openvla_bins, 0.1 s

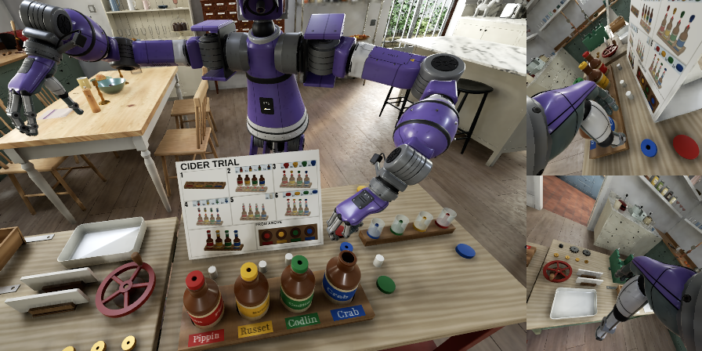R -510 -137 577, 3 78 62, -36 59 -72, 96, tips 15 -12 123, 21 106 124, 4 106 125, -13 107 122. L 215 144 615, 4 78 62, 95 -23 23, 46, tips 15 -16 124, 24 -78 125, 6 -78 126, -10 -40 66. Base. Camera 643, -4 -78 -62

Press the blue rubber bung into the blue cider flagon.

128 128 128 128 128 128 255 128 128 128 128 128 128 128 128 128 128 128 128 135 134 139 128 128 128 124 128 128 128 128 128 128 128 128 128 128 128 128 128 128 128
